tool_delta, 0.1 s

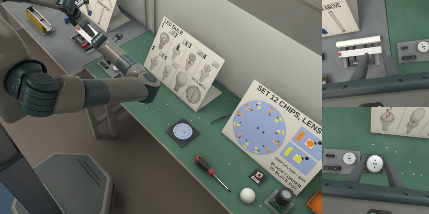R -181 1186 1152, 32 92 25, 60 0 -80, 58. L -385 1128 1377, 23 92 33, 68 9 -73, 40. Base. Camera 1277, 0 79 61, 100 0 0

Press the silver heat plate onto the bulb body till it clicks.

R508499494500500500500 L500500500 B500500500
